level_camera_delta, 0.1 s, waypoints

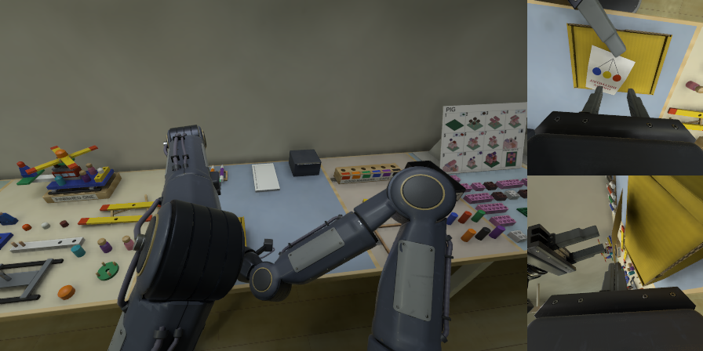R -153 482 355, -75 20 63, 4 96 -26, 0. L -168 465 430, 1 100 -1, -99 1 -14, 45. Base. Camera 614, 0 62 79, 100 0 0

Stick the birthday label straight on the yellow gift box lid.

R499498493500486504501 L499500500500501501501 B500499500
